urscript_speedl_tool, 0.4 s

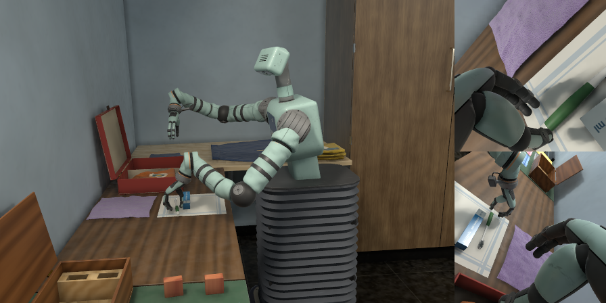R -260 361 1897, -1 100 -6, -19 -6 -98, 61, tips 13 2 104, 18 76 105, 3 76 105. L -231 594 1579, 13 99 2, 98 -13 15, 28, tips 12 -19 105, 18 -59 106, 3 -59 105. Base. Camera 625, -1 23 97, 100 3 0

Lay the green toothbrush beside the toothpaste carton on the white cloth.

speedl(in_tool([0.000, 0.000, 0.000, 0.00, 0.00, 0.00]), a=5) # right
rq_move(63) # right
set_thumb([0.000, 0.000, 0.000]) # right
set_index([0.000, 0.000, 0.000]) # right
set_middle([0.000, 0.000, 0.000]) # right
speedl(in_tool([-0.012, 0.002, 0.035, 0.10, 0.01, 0.00]), a=5) # left
rq_move(168) # left
set_thumb([0.000, 0.000, 0.000]) # left
set_index([0.000, 0.000, 0.000]) # left
set_middle([0.000, 0.000, 0.000]) # left
set_base([0.000, 0.000, 0.000])
